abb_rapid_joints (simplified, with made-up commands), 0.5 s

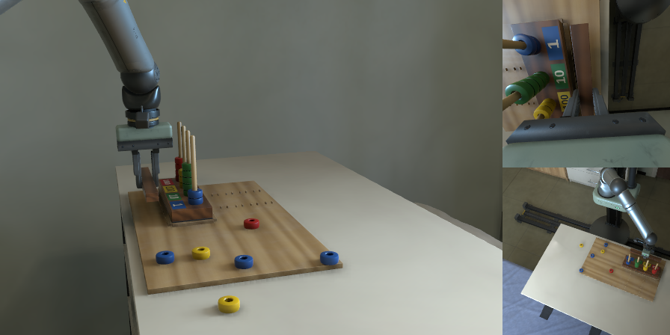R joints -29 51 27 87 -28 49 -23, 441 433 69, 0 0 -100, -100 1 0, 23. Torso joints 517. Base. Camera 352 -701 371, 26 93 -24, 96 -27 -2
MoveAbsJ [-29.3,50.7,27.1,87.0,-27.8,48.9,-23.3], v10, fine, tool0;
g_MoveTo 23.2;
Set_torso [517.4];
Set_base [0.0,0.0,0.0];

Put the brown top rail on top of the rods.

MoveAbsJ [-26.0,47.6,30.0,72.9,-23.8,65.6,-32.0], v300, fine, tool0;
g_MoveTo 0.3;
Set_base [0.0,-0.1,0.0];
